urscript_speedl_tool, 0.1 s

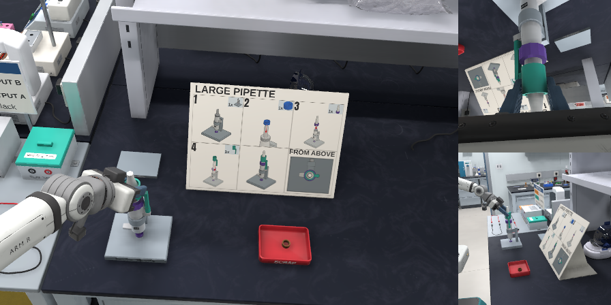R -164 763 603, 34 67 66, -89 0 46, 35. Camera 977, 5 73 68, 100 -6 0

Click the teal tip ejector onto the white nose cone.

speedl(in_tool([0.027, 0.008, 0.024, 0.00, 0.00, 0.00]), a=5)
rq_move(255)
